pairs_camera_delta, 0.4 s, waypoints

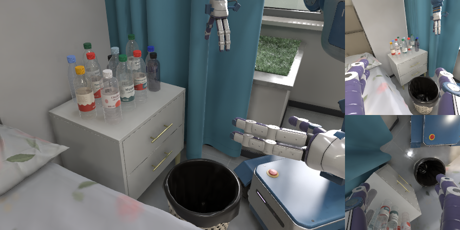R 159 -274 990, 1 84 54, 31 51 -80, 126, tips 0 -75 146, 12 74 147, -12 74 147. L 170 19 461, -53 -29 80, 84 -8 53, 126, tips 0 75 145, 12 -74 147, -12 -74 147. Camera 1045, 0 -85 -53

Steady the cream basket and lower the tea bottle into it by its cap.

R: position x=-34 y=+1 z=-14 rotation rx=-2.2 ry=+9.9 rz=+8.4 grip=-21 thumb thumb_x=+0 thumb_y=+13 thumb_z=-1 index index_x=+0 index_y=-14 index_z=-1 middle middle_x=+0 middle_y=-14 middle_z=-1 | L: position x=+3 y=+10 z=+22 rotation rx=+1.4 ry=-0.3 rz=-3.4 grip=-21 thumb thumb_x=+0 thumb_y=-14 thumb_z=+1 index index_x=+0 index_y=+15 index_z=+1 middle middle_x=+0 middle_y=+15 middle_z=+1
